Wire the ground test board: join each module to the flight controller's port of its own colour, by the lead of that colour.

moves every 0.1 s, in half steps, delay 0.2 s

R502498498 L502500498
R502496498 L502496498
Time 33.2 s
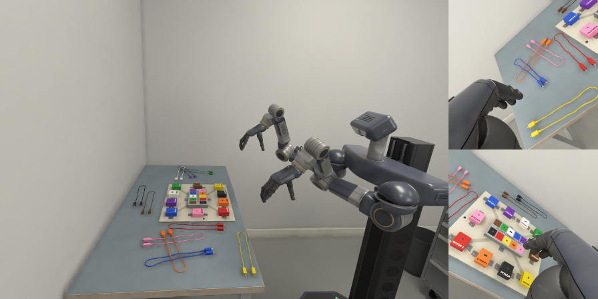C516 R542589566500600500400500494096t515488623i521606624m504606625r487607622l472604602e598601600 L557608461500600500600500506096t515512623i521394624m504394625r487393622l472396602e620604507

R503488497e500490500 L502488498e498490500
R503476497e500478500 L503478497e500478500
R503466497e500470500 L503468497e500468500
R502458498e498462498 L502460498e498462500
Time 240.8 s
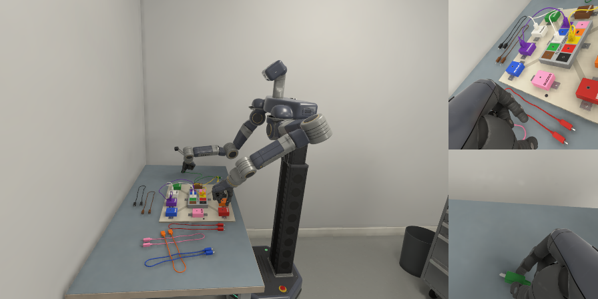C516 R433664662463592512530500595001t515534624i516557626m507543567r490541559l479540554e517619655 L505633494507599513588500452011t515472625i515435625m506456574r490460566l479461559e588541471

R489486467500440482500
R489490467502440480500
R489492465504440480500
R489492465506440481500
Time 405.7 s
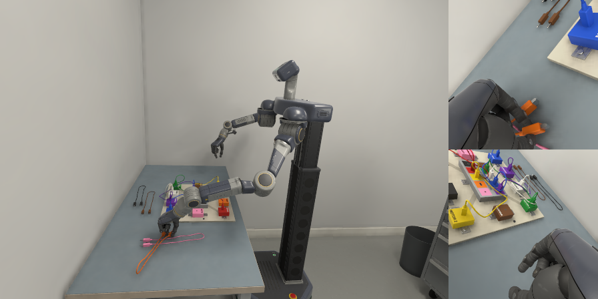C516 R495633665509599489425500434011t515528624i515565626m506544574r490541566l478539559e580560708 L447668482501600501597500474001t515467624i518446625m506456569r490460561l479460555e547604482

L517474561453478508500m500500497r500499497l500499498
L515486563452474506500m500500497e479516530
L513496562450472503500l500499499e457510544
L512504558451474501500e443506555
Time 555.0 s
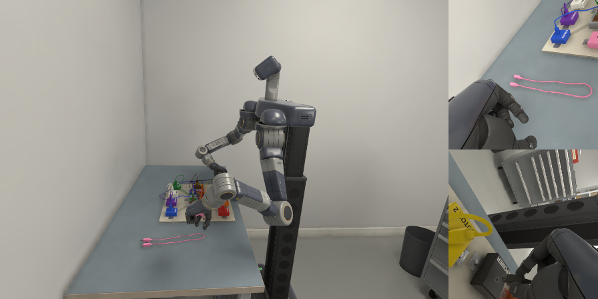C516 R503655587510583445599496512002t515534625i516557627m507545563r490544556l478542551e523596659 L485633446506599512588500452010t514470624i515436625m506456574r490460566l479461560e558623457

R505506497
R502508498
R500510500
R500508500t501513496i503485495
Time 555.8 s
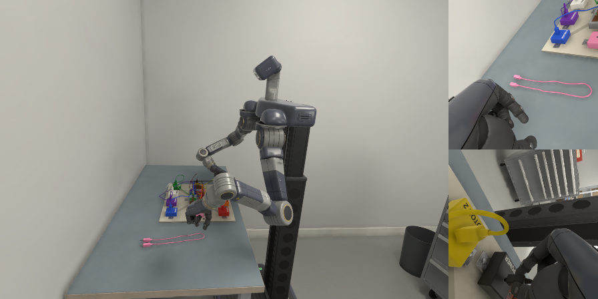C516 R503658586509582444599497512001t514534625i516557627m507545563r490544556l478541551e524597659 L485633446506599512588500452010t514470624i515436625m506456574r490460566l479461560e558623457

R498504500501500496500
R496504501502500492500
R494510499
R497514497
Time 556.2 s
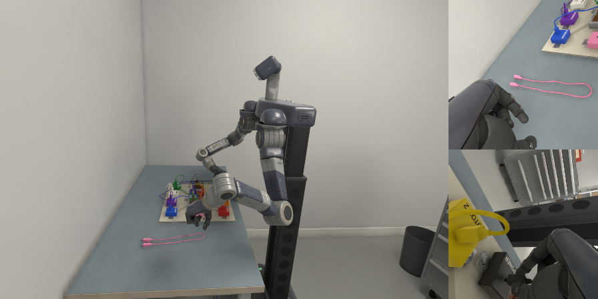C516 R503658587511582444599495512001t514535625i516557627m507545563r490544556l478541551e524597658 L485633446506599512588500452010t514470624i515436625m506456574r490460566l479461560e558623457

R498514498
hold
hold
hold
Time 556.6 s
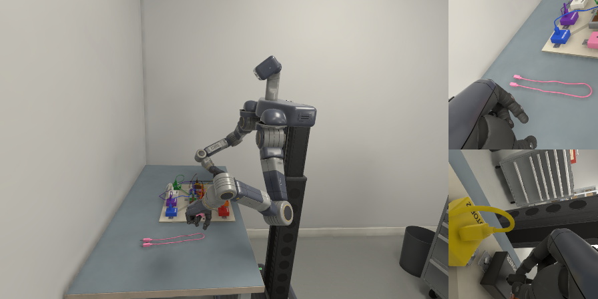C516 R502659586513582444599493512001t513535624i516557627m507545563r490544556l478541551e522598658 L485633446506599512588500452010t514470624i515436625m506456574r490460566l479461560e558623457

R500504500t502511497i502487496
R502500500t500501500i500499500
Rt500499500i500501500
Rt500497500i500502500
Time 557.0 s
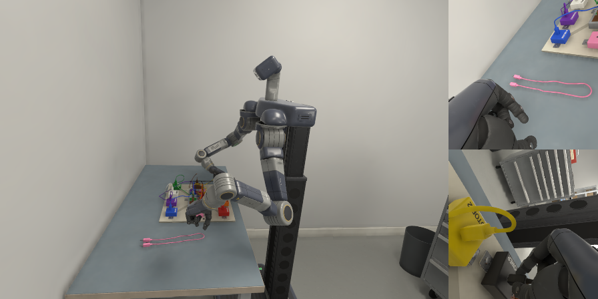C516 R502660586513582444599493512001t513535624i516557627m507545563r490544556l478541551e522598658 L485633446506599512588500452010t514470624i515436625m506456574r490460566l479461560e558623457

R503498497507500504500t500496499i500503499
R503494495517500506500t501494500i499507499m500500502r500499502l500499502
R504492493521498507500t501497500i499506499m500499506r500498506l501497503
R504492493521498507500t502500500i500502499m500499504r500499504l501498505
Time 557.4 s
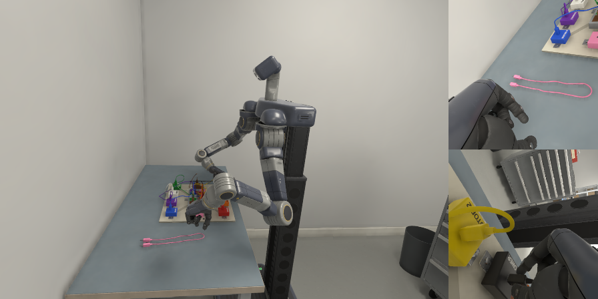C516 R502659586512584446599494511005t513532624i516560627m507545563r490544556l478541551e522598658 L485633446506599512588500452010t514470624i515436625m506456574r490460566l479461560e558623457

Rm500497505r501497504l500499503
R502498500m499499504r500498504l500500502
R504498501500500500500i500499500m499499504r500499505l500500502
Rm500500503
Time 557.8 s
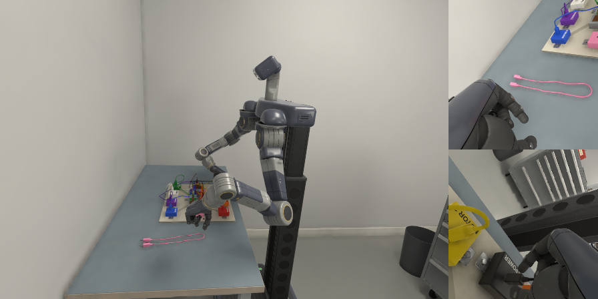C516 R503658585508590458599496512009t514530624i515564625m507544568r490541561l479539555e518596657 L485633446506599512588500452010t514470624i515436625m506456574r490460566l479461560e558623457

R502500500m500501504l501500502
Rm500501504l501500502
Rm500502504
hold
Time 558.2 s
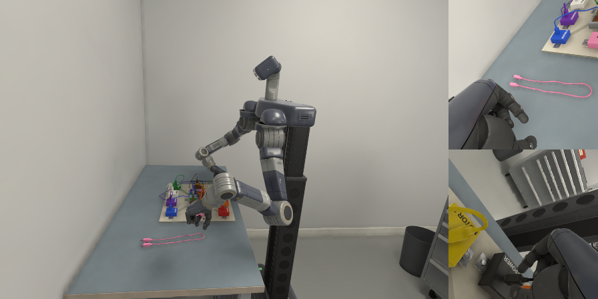C516 R503658585509590458599496512007t515530624i515564626m506542572r490540566l478539558e518596657 L485633446506599512588500452010t514470624i515436625m506456574r490460566l479461560e558623457

R502502498l500500501
Rm499501501
hold
Rm499500500
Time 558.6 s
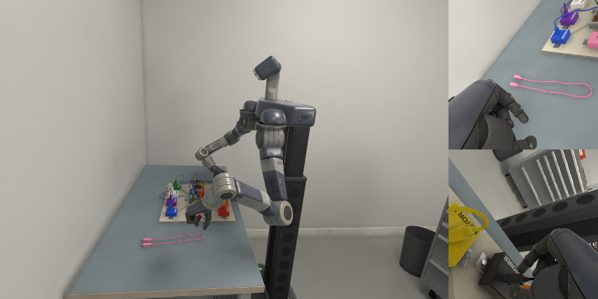C516 R503658585509590458599496512008t515530624i515563625m507544576r490540566l479539559e518596657 L485633446506599512588500452010t514470624i515436625m506456574r490460566l479461560e558623457

hold
Rt500504500i500495500m500499499
hold
Rt500504500i500495500
R502500500t500504500i500496500
Rt501506499i501493498m500500499
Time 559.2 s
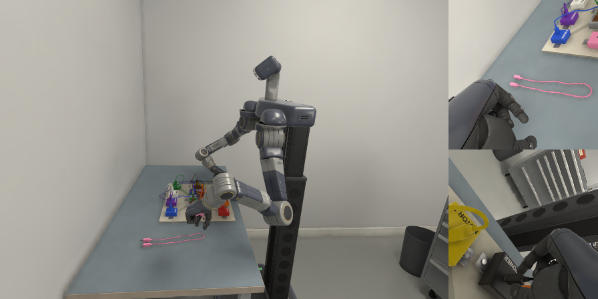C516 R503658585509590458599496512004t515533624i516560626m506544575r490540566l479539560e518597657 L485633446506599512588500452010t514470624i515436625m506456574r490460566l479461560e558623457

Rt502520493i504479492m501500497r500500498l500501498
Rt504532485i507468483r500500497l501500497
Rt505535483i507465481m500500497l501501497
Rm500500497r500500497l501501497
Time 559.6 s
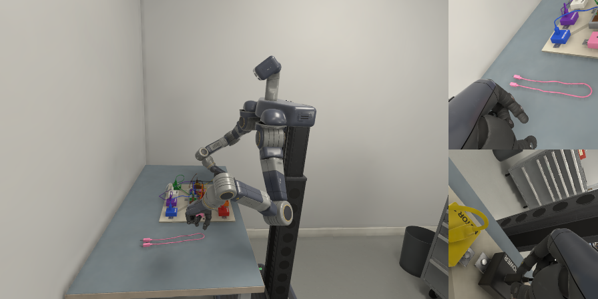C516 R503658585509590458599496512001t515535625i516558626m506544574r490540566l478539559e518597657 L485633446506599512588500452010t514470624i515436625m506456574r490460566l479461560e558623457

Ri507466481m500500497r500500497
Rm500500497l500500498
Rt505535483i507466481m500500497r500500497l500500498
hold
R500502500m500500497r500501497l500501498
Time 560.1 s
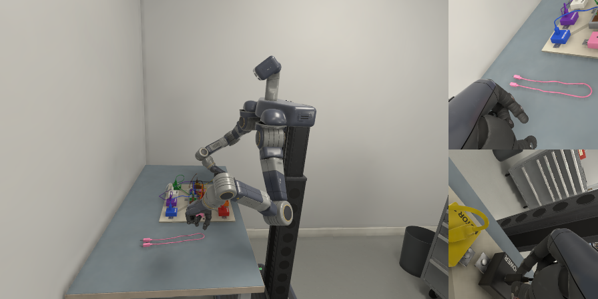C516 R503659585509590458599496512000t514536624i516557626m506544569r490540561l479540555e518597657 L485633446506599512588500452010t514470624i515436625m506456574r490460566l479461560e558623457

R500506500500500498500
R498512502501500494500i507465481m500500497r500501498l500501498
R496516501502500492500
R494520501502500492500
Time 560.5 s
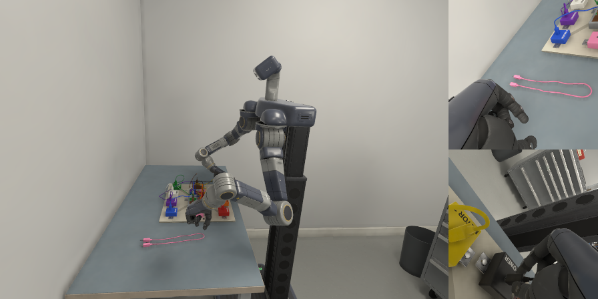C516 R503659585509590458599495512000t514536624i516557626m506544566r490541558l478541552e517597657 L485633446506599512588500452010t514470624i515436625m506456574r490460566l479461560e558623457

R494522501502500492500m500501498r500501499e482504490
R496522499501502494500
hold
hold
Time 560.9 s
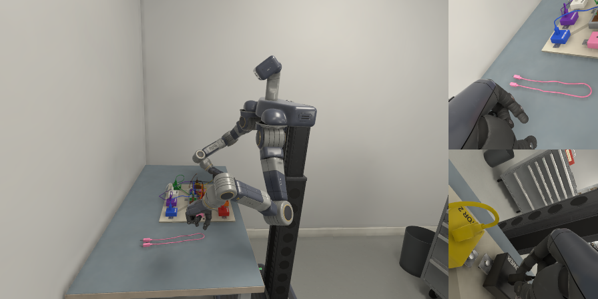C516 R502660586517590459598487512000t511538623i516558626m507545563r490542557l478541551e514597655 L485633446506599512588500452010t514470624i515436625m506456574r490460566l479461560e558623457

hold
R504506499499500512500t508529487i507466483r499501499
R508498502500500520500t508527488i506468484
R506496501501500515500t507526489i506469485
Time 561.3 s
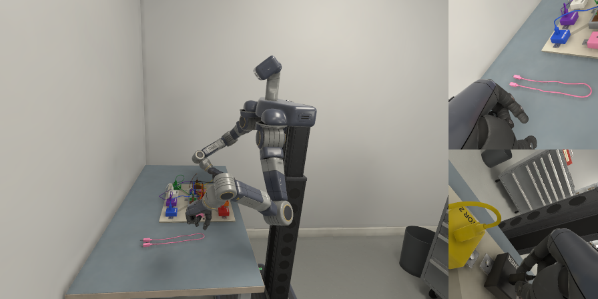C516 R502660586516590459599488512000t510538623i516559626m507545563r490542556l478541551e514597655 L485633446506599512588500452010t514470624i515436625m506456574r490460566l479461560e558623457

Rt507526489i506471486
R502498500500500502500t506525490i505472487
Rt506525490
Rt505524490i505473488
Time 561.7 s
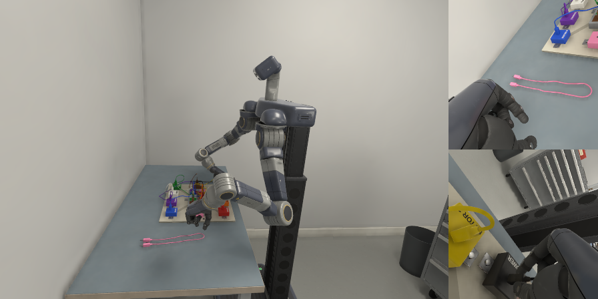C516 R502660586509591459599496512000t512537624i516558626m507545562r490543556l478542551e517596657 L485633446506599512588500452010t514470624i515436625m506456574r490460566l479461560e558623457

hold
Rt504518494i503480492
Rt501506498i501493498
Rt500499500i500501500
Rt500498500i500502500
Rt500497500i499503500
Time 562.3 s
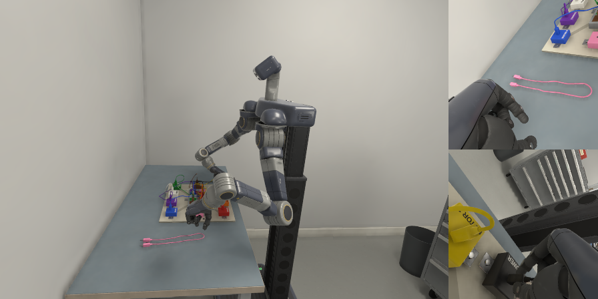C516 R502660586508591459599496512001t512536624i516558626m507545562r490543556l478542551e517596657 L485633446506599512588500452010t514470624i515436625m506456574r490460566l479461560e558623457

Rt500496500i499504500
Rt501494500i499507499m500499505r500498504l500499502
Rt503496500i500505499m500499504r500499504l501498505
Ri500502499m500499508r500498507l500499504
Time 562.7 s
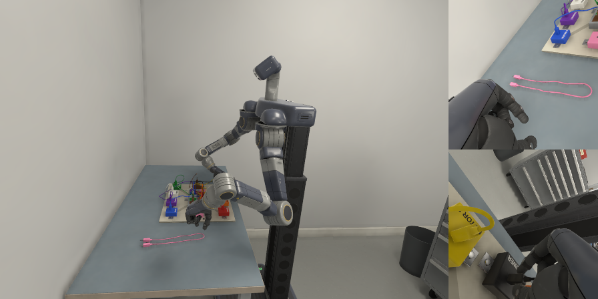C516 R502659586508591458599496512005t512533624i515561626m507545562r490543556l478542551e517596657 L485633446506599512588500452010t514470624i515436625m506456574r490460566l479461560e558623457

Rm500500505
R502498502r500500503l500500502
R501488506m500500503r500500502l500500503
R500476510m499500503r500500502l501500502
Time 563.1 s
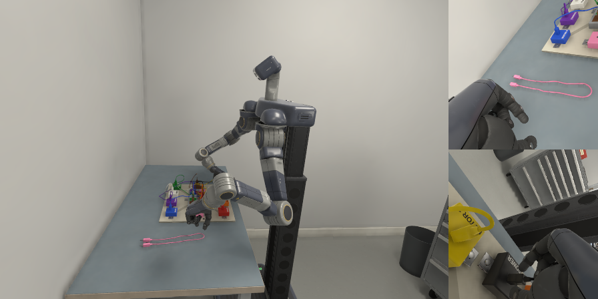C516 R502659586508591458599496512011t514529624i515566625m507543570r490540562l478540555e517596657 L485633446506599512588500452010t514470624i515436625m506456574r490460566l479461560e558623457

R495464515r500500502l501500502
R490454518502500500500m500500502r500500502
R493452511510500502500
R498454502521500505500m500500501l500499501
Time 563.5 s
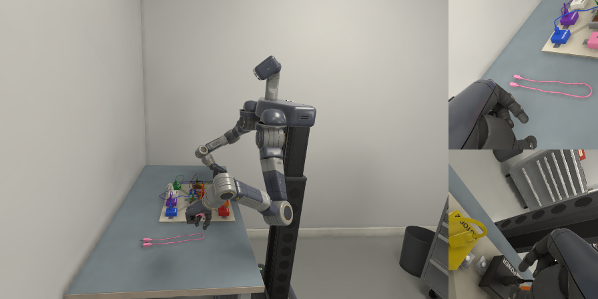C516 R502656588508591458599496512011t515529624i515566625m506543573r490540565l478540558e518594659 L485633446506599512588500452010t514470624i515436625m506456574r490460566l479461560e558623457

R501444494536500506500e431452495
R502436492545500508500e401424484
R502440492543498510500e406430473
R504452493535498508500e423442469
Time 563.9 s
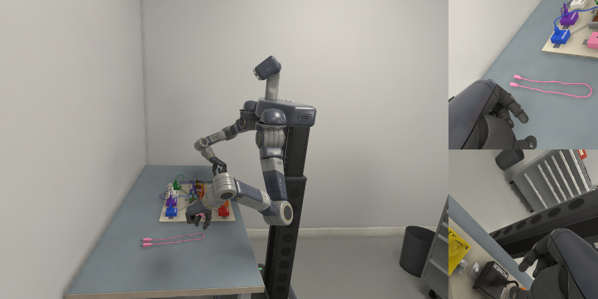C516 R500643590505596474599498511011t515529624i515566625m506543574r490540566l478539559e510586660 L485633446506599512588500452010t514470624i515436625m506456574r490460566l479461560e558623457

R505472497520500504500e456464478
R502492500506502501500
hold
hold
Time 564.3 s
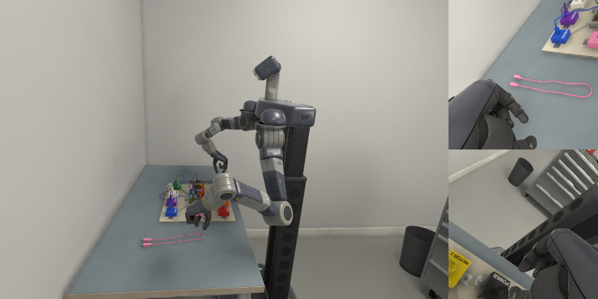C516 R500633589500600500599500512011t515529624i515566625m506543574r490540566l478539560e494573654 L484633446507599512588500452010t514470624i515436625m506456574r490460566l479461560e558623457

R502500500
hold
B498496500
B491486500
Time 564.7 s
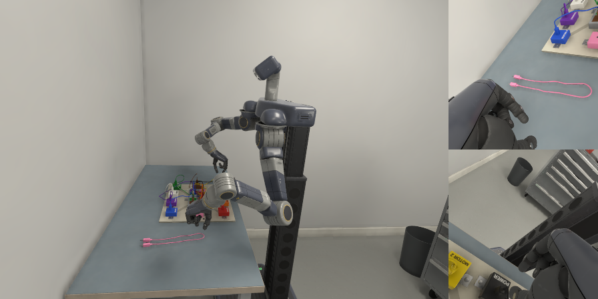C516 R500633589500600500599500511011t515529624i515566625m506543574r490540566l478539560e494573654 L485633446506599512588500452010t514470624i515436625m506456574r490460566l479461560e558623457

B482474501
B475464502
B473461501
B476465501
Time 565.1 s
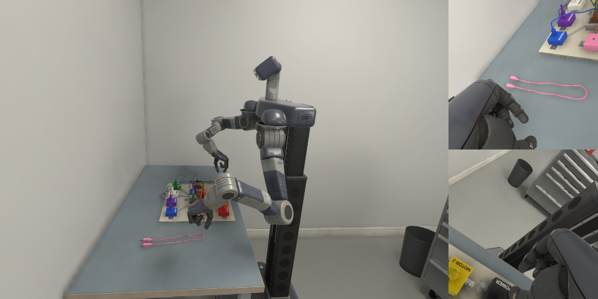C516 R503633594501600501599499512011t515529624i515566625m506543574r490540566l478539560e497573661 L487634451507599513588500452010t514470624i515436625m506456574r490460566l479461560e562623463

B484476501
hold
hold
hold
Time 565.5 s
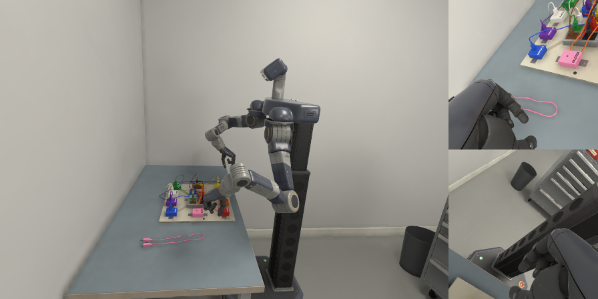C516 R513633613500600499599501512011t515529624i515566625m506543574r490540566l478539560e505573676 L498632470506599511588500452010t514470624i515436625m506456574r490460566l479461560e571623479

hold
hold
hold
hold
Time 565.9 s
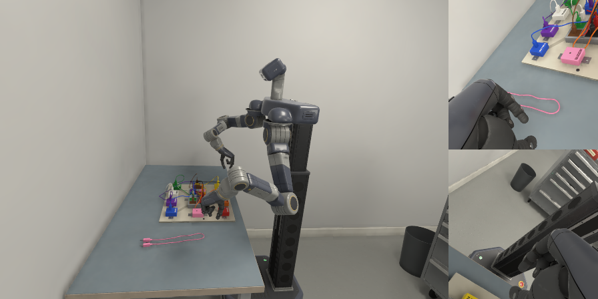C516 R511633609500600500599500512011t515529624i515566625m506543574r490540566l478539560e504573676 L496634466507599513588500453010t514470624i515436625m506456574r490460566l479461560e570623479

hold
hold
hold
R496494507500512500500 L491494502502486500500t501501500i500499500
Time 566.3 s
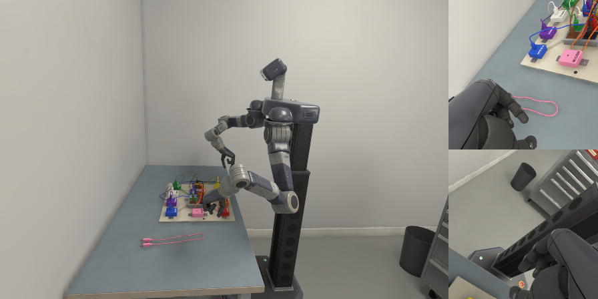C516 R512633611500600500599500512011t515529624i515566625m506543574r490540566l478539560e505573676 L497633468506599512588500452010t514470624i515436625m506456574r490460566l479461560e571623479

R490488516502528500500 L478490505504470499500
R482490525502542500500 L463494508505456497500
R475494529502552500500 L453500510507446497500
R472496533504556499500e557490537 L449504509508440500500
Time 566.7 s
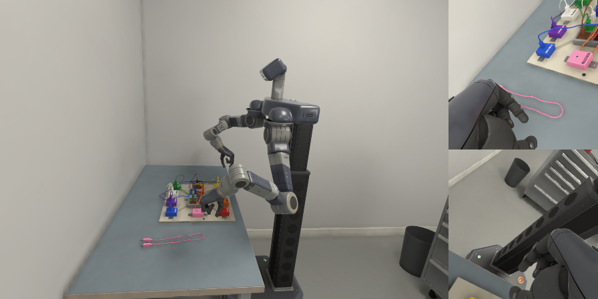C516 R510632612500600501600500502011t515529624i515566625m506543574r490540566l478539560e508573678 L494632468506599515593500462011t515471624i515435625m506456574r490460566l479461560e570624480

R472498533504558499500e557492531 L449508509508438502500
R473498531502560498500e559496528 L449510509508438502500
R473498531502560498500 L449510509510438502500
R472500533504558499500 L450512512509438504500
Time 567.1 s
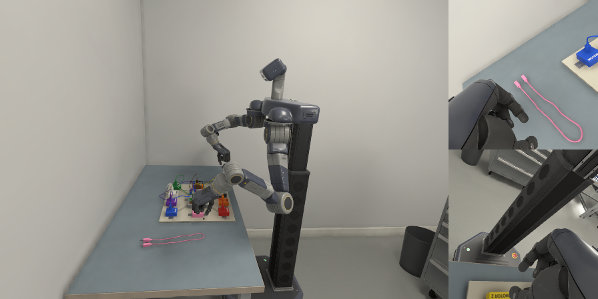C516 R505631618501600503594500466011t515529624i515566625m506543574r490540566l478539560e521572686 L484633470500598521600500500011t515471624i516435625m506456574r490460566l479461560e566627486

R473502531502558498500 L450514512507438504500
R473502531502560498500e551502511 L450516512507438506500
R473500531502560498500e551496511 L451518510507438508500
R473500531502558498500 L450520512507436508500
